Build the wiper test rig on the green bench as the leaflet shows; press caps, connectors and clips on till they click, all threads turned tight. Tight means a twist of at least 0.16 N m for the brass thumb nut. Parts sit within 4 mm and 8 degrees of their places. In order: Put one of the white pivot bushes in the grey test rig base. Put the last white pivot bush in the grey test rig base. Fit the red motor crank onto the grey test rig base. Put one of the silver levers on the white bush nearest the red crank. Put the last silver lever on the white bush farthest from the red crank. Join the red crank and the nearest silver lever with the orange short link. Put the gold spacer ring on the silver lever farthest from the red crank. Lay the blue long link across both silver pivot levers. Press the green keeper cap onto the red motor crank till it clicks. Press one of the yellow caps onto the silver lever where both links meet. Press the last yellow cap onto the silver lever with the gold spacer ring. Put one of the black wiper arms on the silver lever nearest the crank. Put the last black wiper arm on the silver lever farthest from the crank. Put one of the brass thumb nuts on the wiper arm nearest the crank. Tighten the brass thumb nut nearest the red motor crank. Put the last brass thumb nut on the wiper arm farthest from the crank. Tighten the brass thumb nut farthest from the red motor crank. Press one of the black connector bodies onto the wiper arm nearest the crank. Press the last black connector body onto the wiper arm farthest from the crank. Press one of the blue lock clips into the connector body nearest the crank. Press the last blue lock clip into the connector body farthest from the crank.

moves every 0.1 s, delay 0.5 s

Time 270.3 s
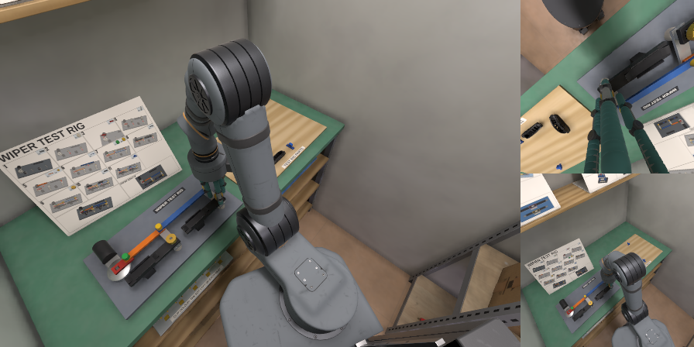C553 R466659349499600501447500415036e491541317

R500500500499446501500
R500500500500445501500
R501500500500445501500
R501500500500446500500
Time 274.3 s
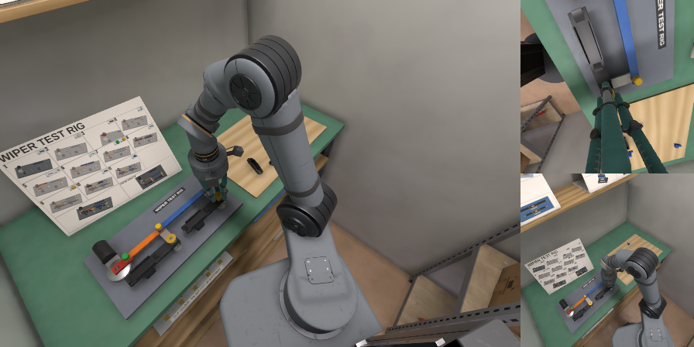C553 R466659349500600500408500538025e502544325

R499500499500555500500
R499500499500556500500
R499500499500556500500
R499500499500555500500e499500499
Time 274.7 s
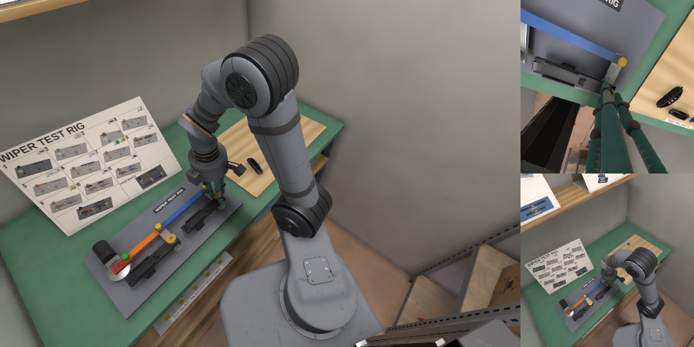C553 R467659349500600500466500594025e501543325

R499500499500554500500
R499500499500555500500
R499500499500555500500
R499500499500555500500
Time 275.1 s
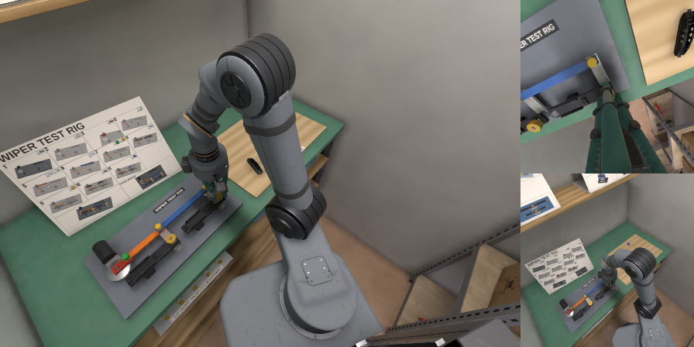C553 R467659349499600500557500582025e499543324

R499500500500555500500
R499500500500555500500
R499500500500555500500
R499500500500555500500
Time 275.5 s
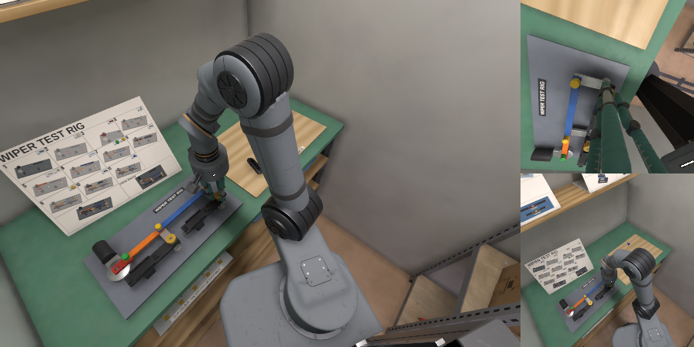C553 R467659349499600500599501514025e498542323

R499500500499555500500
R499500500499555500500
R499500500500555500500
R499500500500555500500
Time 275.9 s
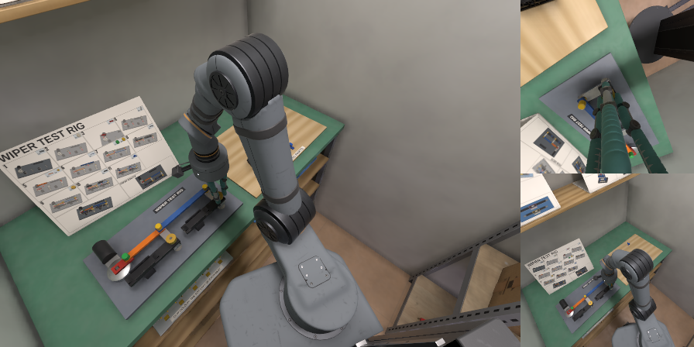C553 R467659349499600500576501435025e496542321

R499500500499553500500
R499500500499544500500
R499500500500533500500
R499500500500518500500
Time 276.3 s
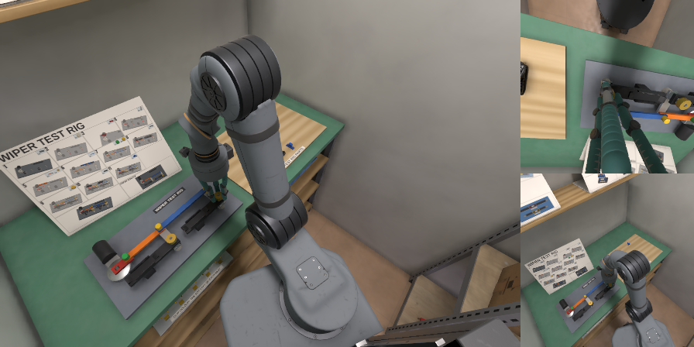C553 R467659349499600500513501401025e494541320

hold
hold
hold
R499500500500500500510
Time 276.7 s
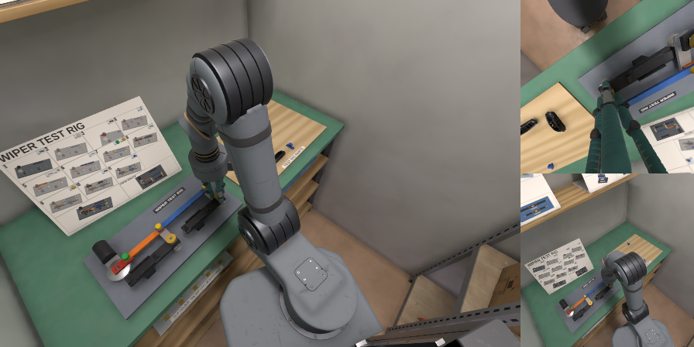C553 R467659349499600501440500420025e491541317

hold
hold
hold
R500500500499498500500
R500500500500487500500
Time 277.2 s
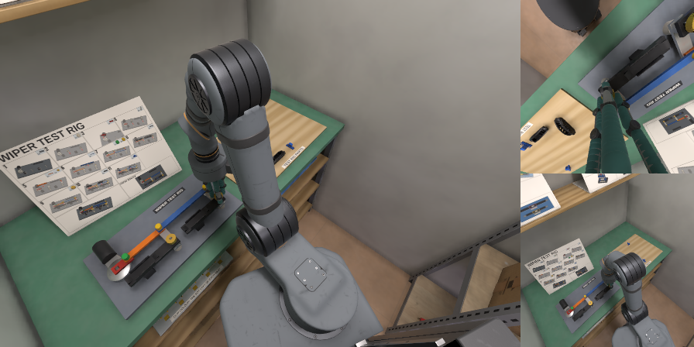C553 R467659349499600501436500423025e491541317

R501500500500474500500
R501500500500460500500
R500500500500450500500
R500500500500446500500
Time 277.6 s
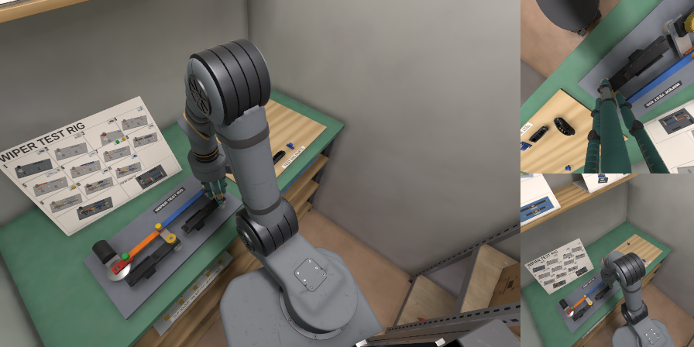C553 R466659349499600500436500423035e491541317

R500500500500446501500e509501508
R500500500499445501500
R501500501499445500500
R500500500500445500500
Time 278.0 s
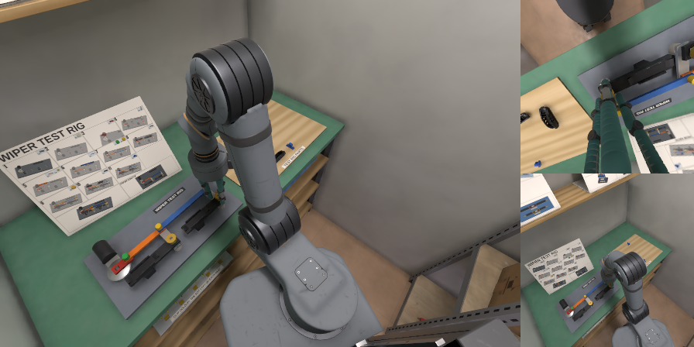C553 R466659349500600500478500402035e492541318

R500500499500445501500
R501500500500445501500
R500500501499445500500
R500500500499446500500
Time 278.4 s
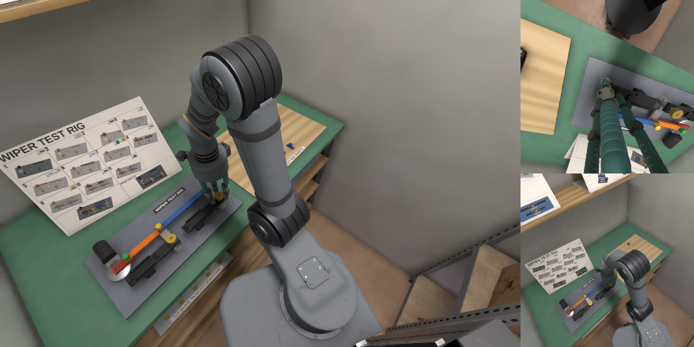C553 R466659349499600500558500418035e495542321

R500500500500445500500
R500500500500445500500
R500500500500445500500
R500501500499445500500
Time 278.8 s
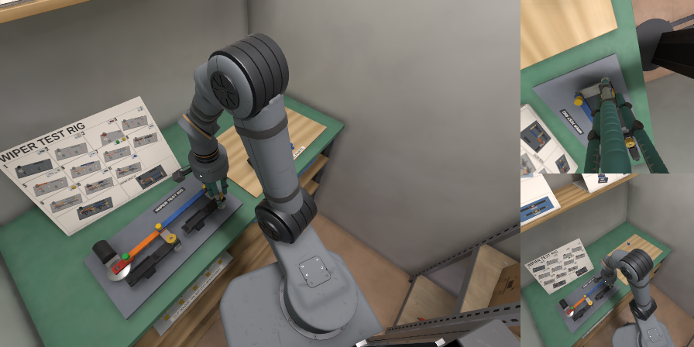C553 R467659349499600501598501478035e497542322

R500500500499445500500
R500500500500445501500
R500500500500446501500
R500500500500445500500
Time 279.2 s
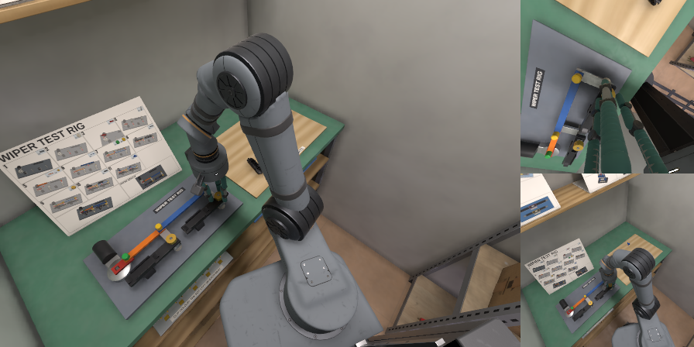C553 R466659349500600501582500558035e498543323

R500500500500444499500
R500500500500445500500
R500500500500445500500
R500500500500445500500
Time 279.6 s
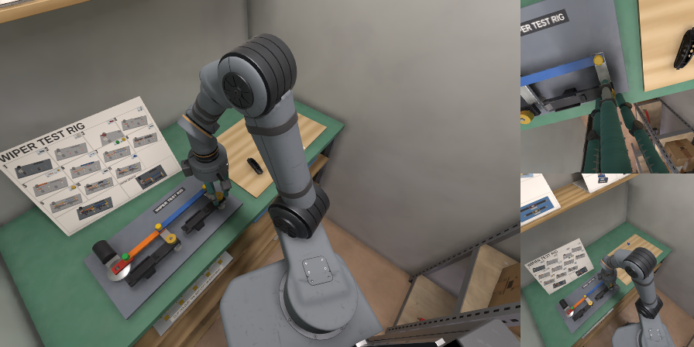C553 R466659349499600501512500599035e500543324

R500500500500447500500
R500500500500456500500
R500500500500467500500
R500500500500482500500
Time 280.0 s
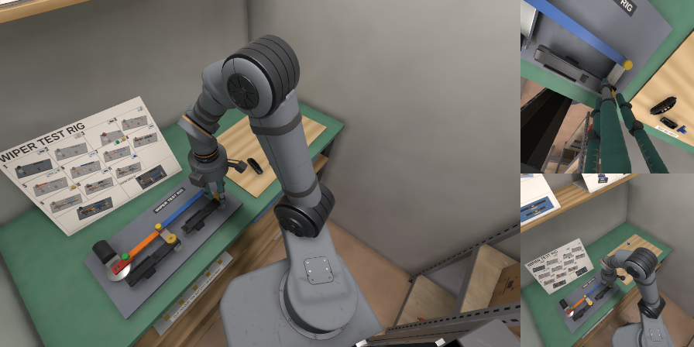C553 R467659349499600500427499568035e502544325

R500500500500494500465
hold
hold
hold
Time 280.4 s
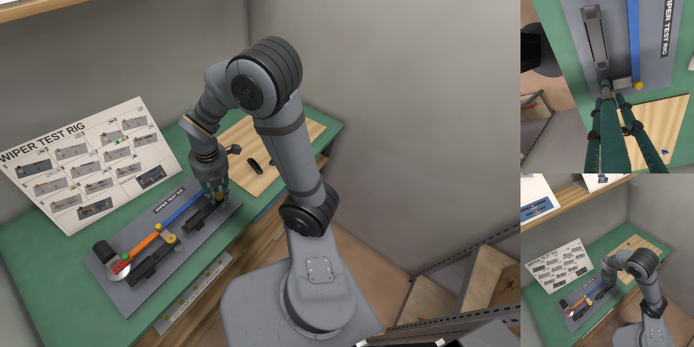C553 R466659349499600500400499502035e502545325

hold
R500500500
hold
hold
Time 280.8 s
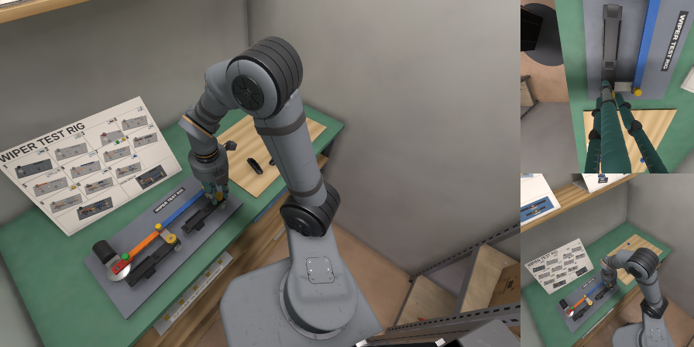C553 R466659349499600500400499492028e502545326

R500500500500502500500
R500500500500513500500
R500500500500526500500
R500500500500540500500
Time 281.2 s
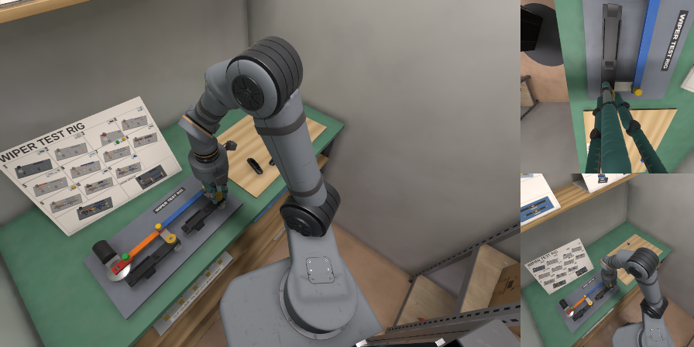C553 R466659349499600500400499492026e502545326

R500500500500551500500
R500500500500556500500
R500500500500556500500
R500500500500557500500
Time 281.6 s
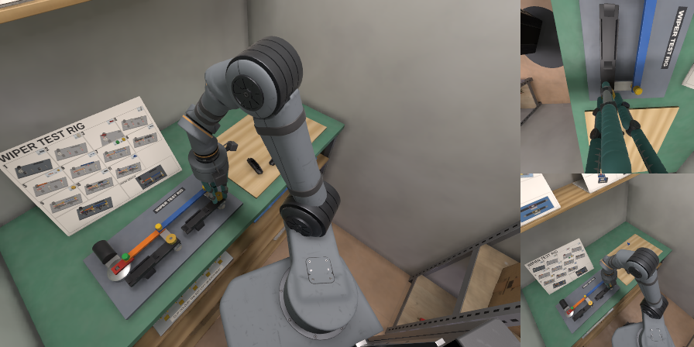C553 R466659349499600500400499500025e502545326

R500500500500557500500
R500500499500557500500
R500500499500556500500
R500500499500557500500
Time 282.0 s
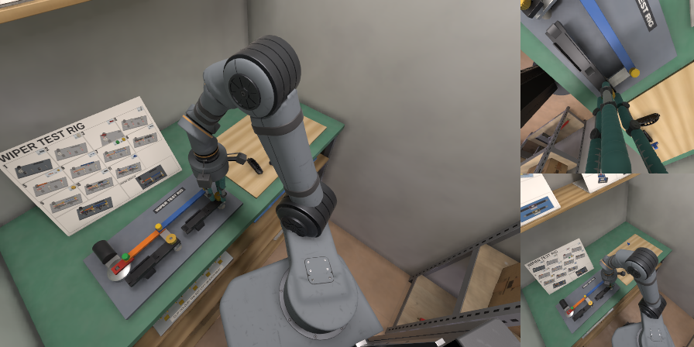C553 R466659349499600500432499573025e501544325

R500500499500557500500
R499500499500557500500
R499500499500556500500
R499500499500556500500
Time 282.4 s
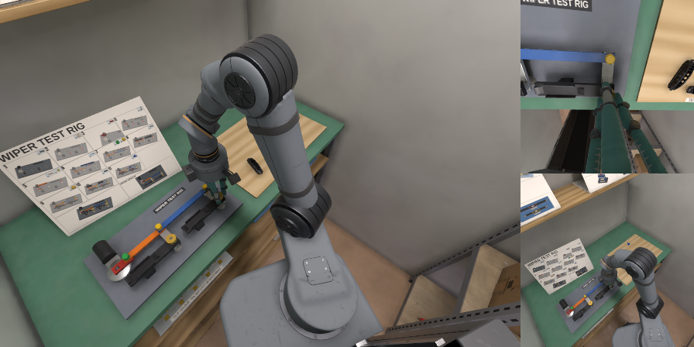C553 R467659349499600500512500599025e500543324

R499500499500556500500
R499500499500556500500
R499500499500557500500
R499500499500558500500
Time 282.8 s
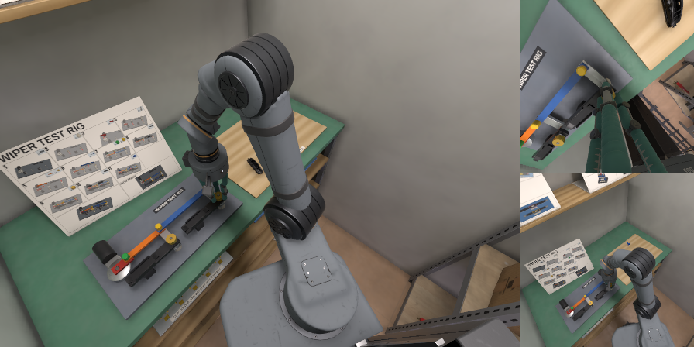C553 R467659349500600500583500556025e498543323

R498500500500561500500
R500500501500557500500e498500498
R500500498500551500500
R498499500500547500500
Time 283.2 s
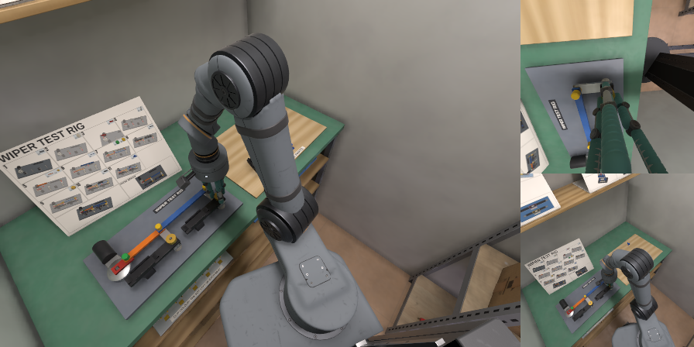C553 R467659349500600500597501476026e496542322

R499499500499544499500
R500499500499539499500
R500499499500538501500
R498499499500535501500
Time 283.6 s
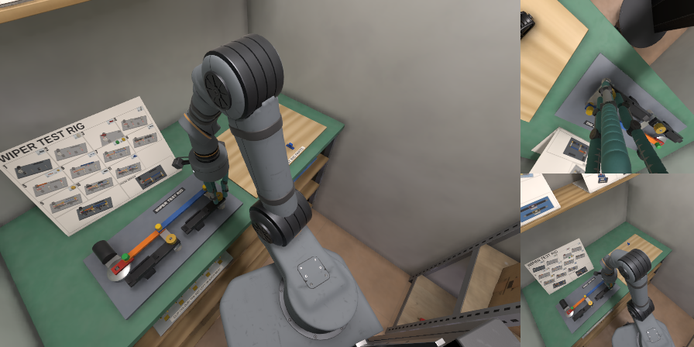C553 R467659349499600500552501415026e495542320

R498499500500533500500
R499499500499530500500
R499499500500528500500
R500499500500525500500
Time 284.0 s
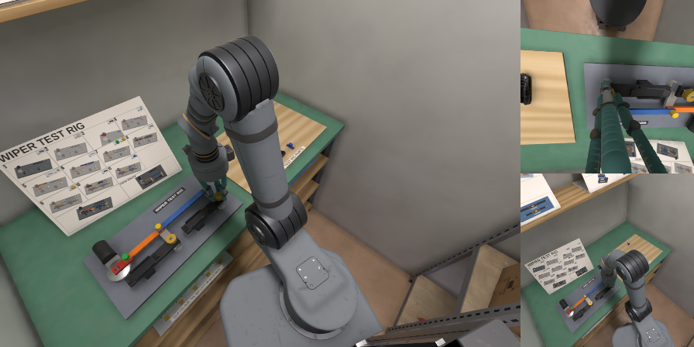C553 R467659349500600500504500400026e493542319

R499499499500522500500
R499499499500514500500
R498499499500507500500
hold
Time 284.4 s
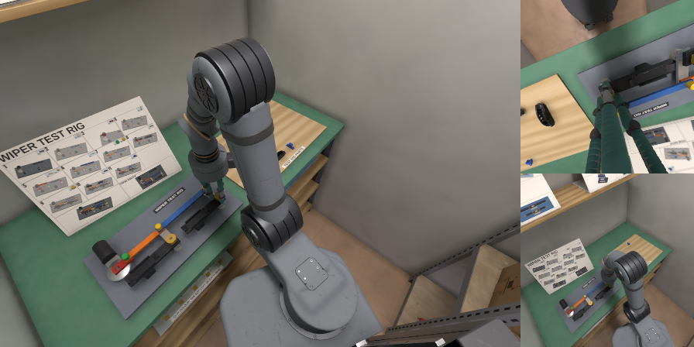C553 R467659349499600500457500410026e492541318

hold
R498499499499502501511
hold
hold
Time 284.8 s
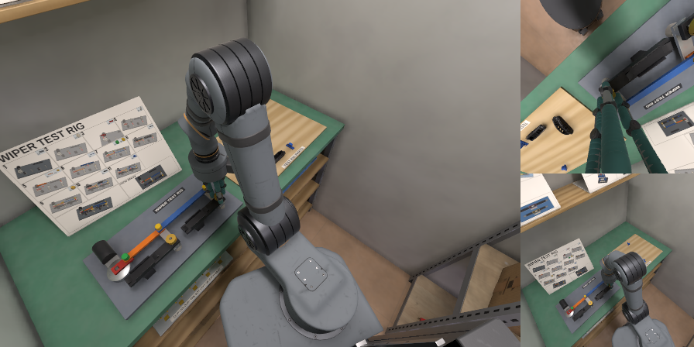C553 R467659349500600501438500421025e491542318

R499500499500500500500
hold
hold
hold
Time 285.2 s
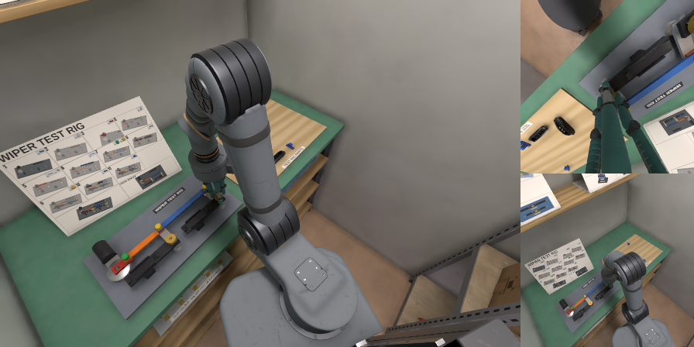C553 R467659349499600500437500423027e491542318

hold
R500493501
R501486502500499500500
R505481508500495500500
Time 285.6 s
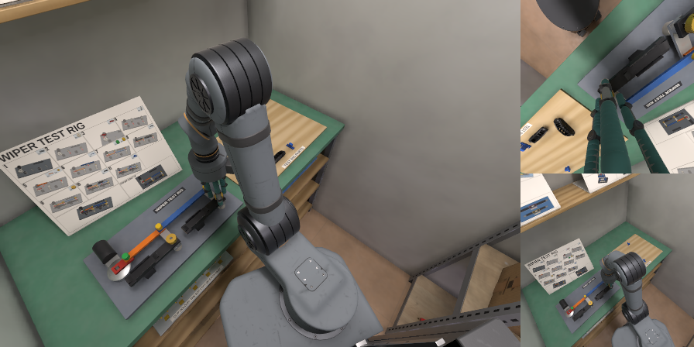C553 R467659349499600500436500423037e491541318

R511481516500490500515
R519491528500486500500
R524503537500482500500
R526509542500481500500
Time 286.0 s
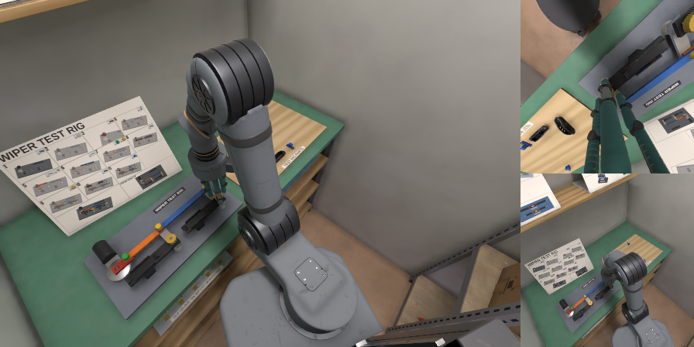C553 R467656349499600500437500422037e493541316

R527510543500481500500
R528510543500480500500
R529510543501480500500
R528509543501481500500
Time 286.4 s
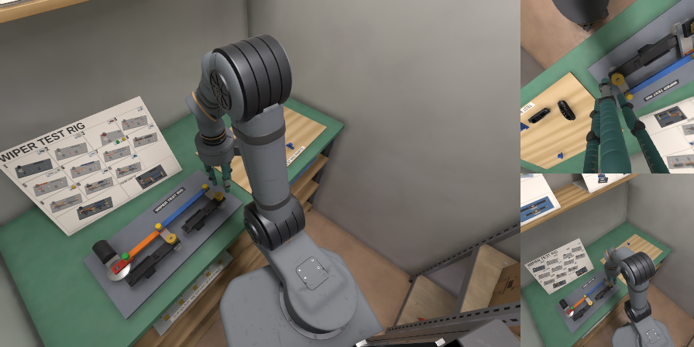C553 R473652358499600500451500413045e497540318

R526509541501482501500
R522513533501485501500
R516517523501489500500
R508515513502494500500
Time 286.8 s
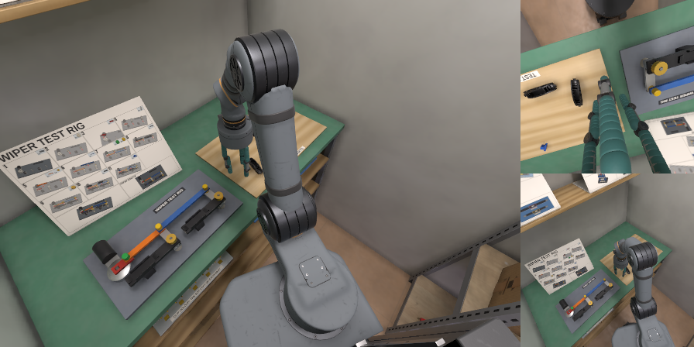C553 R485656377500600499479499402052e502544333

R502512505
R500506500
hold
hold
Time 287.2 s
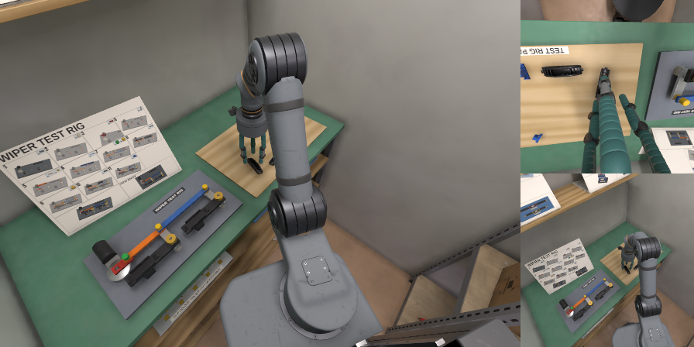C553 R495661393499600499503499400051e508551347

hold
hold
hold
hold
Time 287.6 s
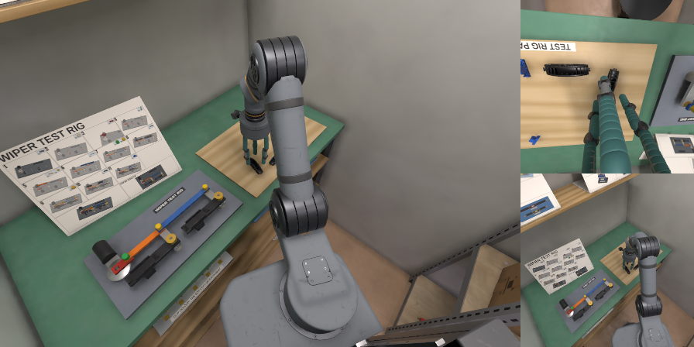C553 R497665395499600500506500400052e509553352

R500507500
R501515500
R501517500
R500514500500500499500
R500508499
hold
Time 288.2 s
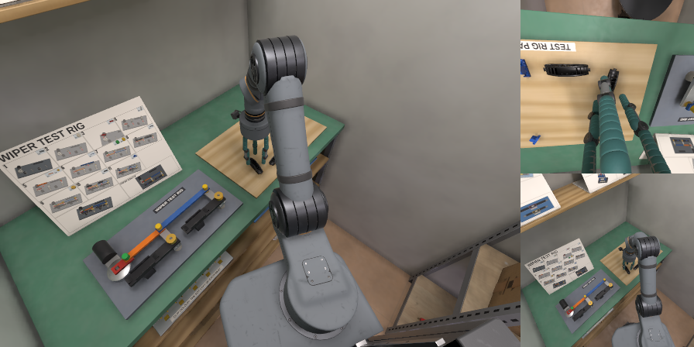C553 R497666395499600501506501400051e509554352

hold
hold
R500500500500500500460
R500500500500500500460
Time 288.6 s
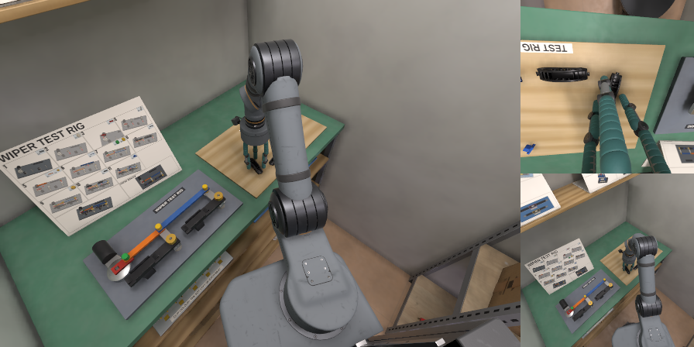C553 R497672395500600500507500400052e508556355

R500500500500500500460
R500500500500500500460
R500500500500500500462
hold
hold
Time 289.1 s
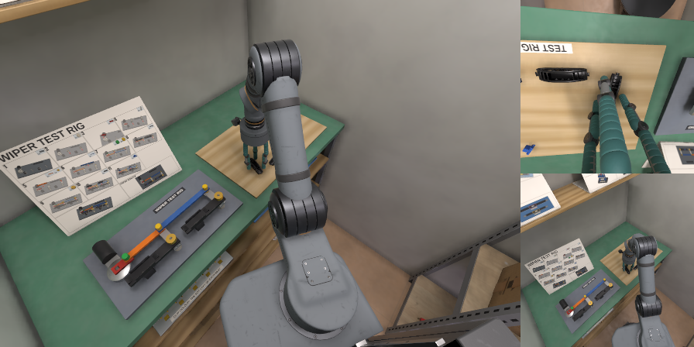C553 R497672395500600501507501400051e507556355

hold
hold
hold
R500493500
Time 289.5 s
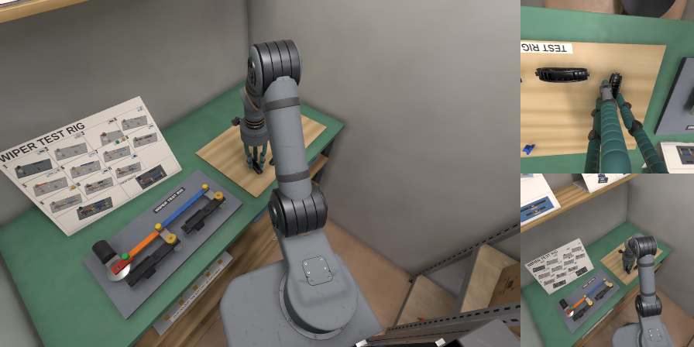C553 R497672395500600501507501400033e507556355

R500484500500499500500
R498470498500494500500
R496460494500488500500
R488462484500483500500
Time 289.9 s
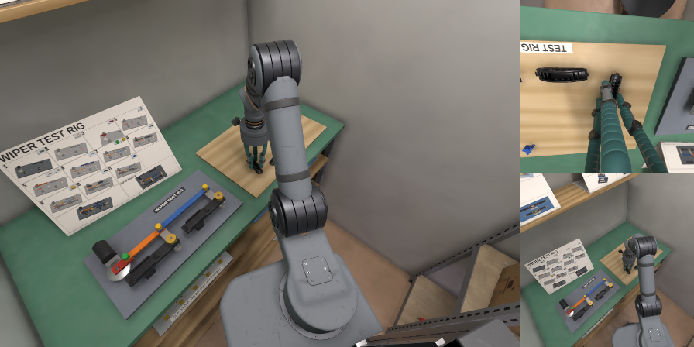C553 R497672395500600501507501400032e507556355

R478471473499478500500
R470482464499477500500
R467491459499478500500e491489473
R466495457499479500500e490491474
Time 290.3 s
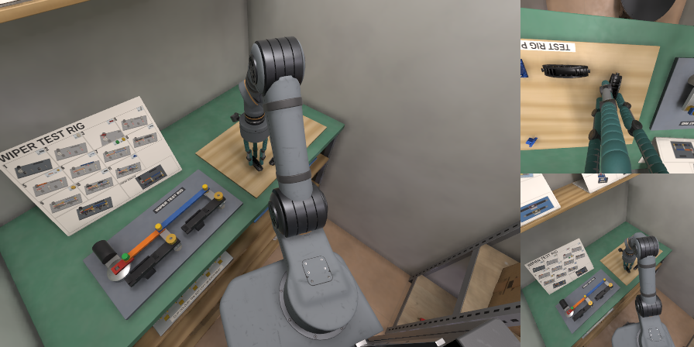C553 R497663394500600501513501401032e509551348

R467495457499480500500e489493475
R466495457499480500500
R466495457499479500500
R467494457499479500500
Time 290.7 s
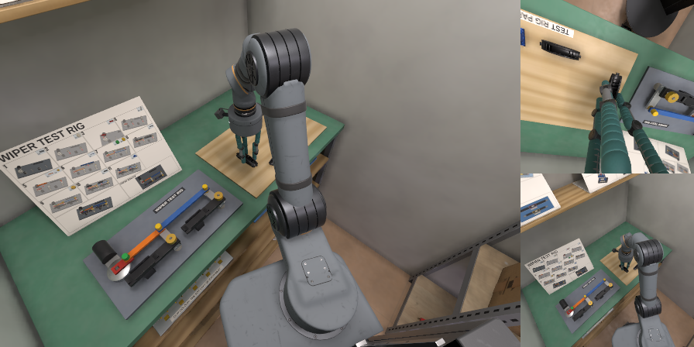C553 R488652384499600501539502408032e507545338

R467494458499479500500
R467494457499479500500
R466494457500480500500
R467495458500480500500
